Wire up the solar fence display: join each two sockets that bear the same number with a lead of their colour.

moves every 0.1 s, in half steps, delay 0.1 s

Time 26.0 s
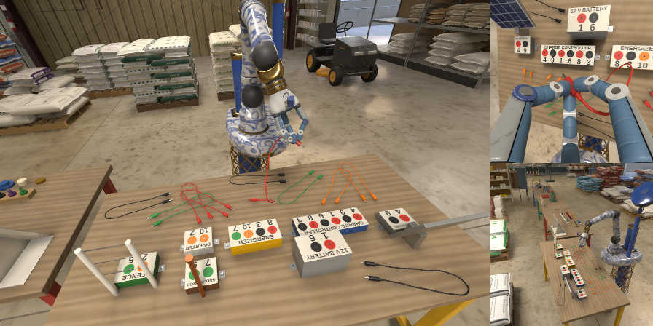C537 R536586395530590467411538523008t500491644i512504645m487504645e506506492

R549608451514478573500
R549610451516478572500i489499496
R549612451520478570500
R545610454524478567500
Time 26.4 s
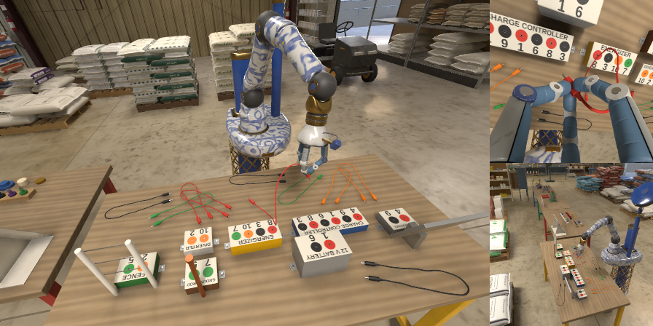C537 R546610386484597480401485507008t500491644i512505645m488505645e523518466

R536602461522482557500i489498495
R528592471515488542500
R515576483508494525500
R507564491504496513500
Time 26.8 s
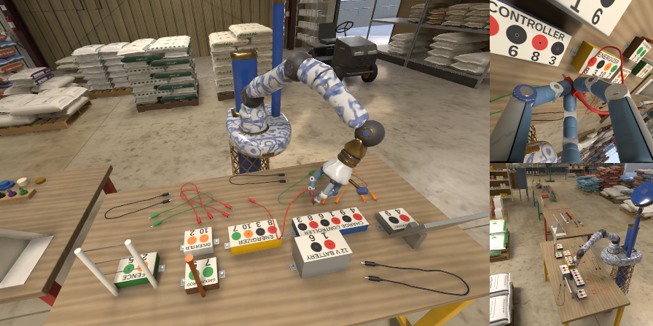C537 R553632378449585490415448489008t500491644i512505645m488505645e545547448

R500554498
R500546500
R500532500
R500520500i488499495
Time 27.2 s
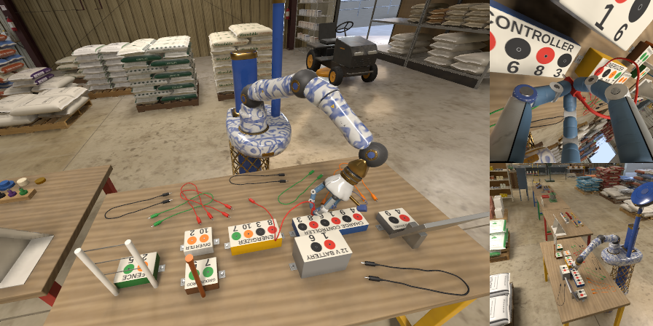C537 R554644377444582491419443486008t500491644i512505645m488505645e549558444

R500508500
hold
Rm511499495
Rt500499500
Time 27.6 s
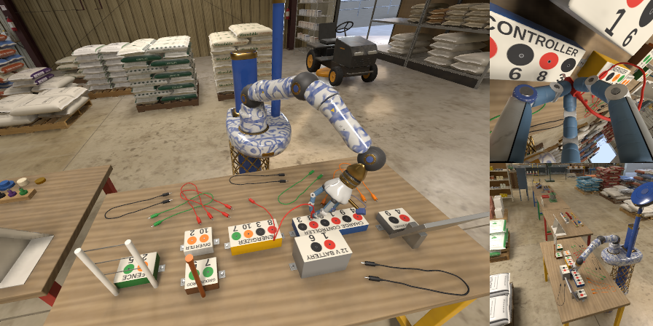C537 R554647377444582491419443486008t500491644i512505645m488505645e550559444

R500500500
R502508500t500501499i491497495m509497496
R506518501
R509522503498502502500
R509520503
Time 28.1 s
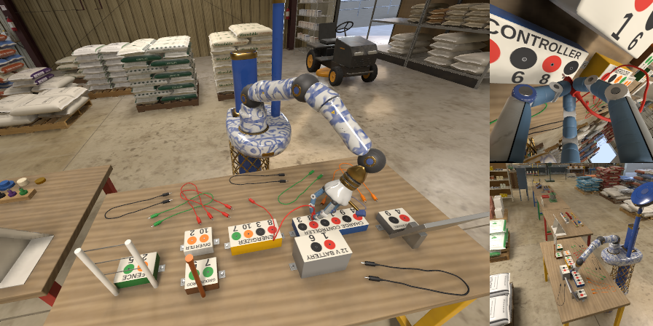C537 R555650377444582491419443487008t500491643i512504645m487504645e550561444

R508520501i491498496
R506520501
R504516501
R502512500
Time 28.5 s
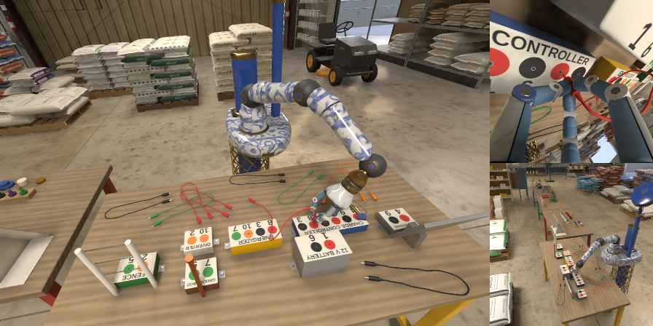C537 R557654377443582491419442488008t500491643i512504645m487504645e552565443

R500510500
R500508500
R500506500
hold
